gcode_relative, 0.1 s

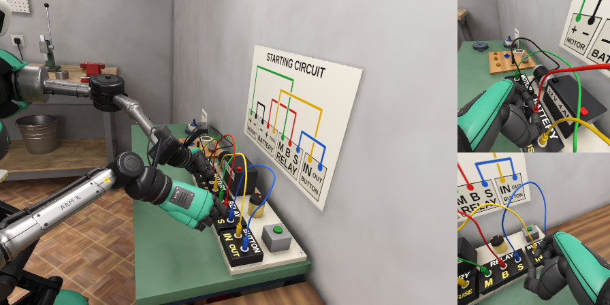R 608 -173 101, 41 55 -73, 80 -60 0, 8, tips 18 30 106, 18 64 108, 6 43 74, -10 40 66, -21 39 60. L 655 47 70, 67 2 -74, 0 -100 -2, 2, tips 19 -33 107, 19 -54 109, 6 -45 62, -11 -43 56, -22 -42 51. Base. Camera 507 -683 482, 23 88 -41, 97 -21 9

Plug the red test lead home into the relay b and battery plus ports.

T1 G91 G1 X-0.4 Y0.3 Z-0.5 A0.0 B0.0 C0.0 S8.6
T2 G91 G1 X0.2 Y-0.2 Z-3.1 A0.0 B0.0 C0.0 S0.0
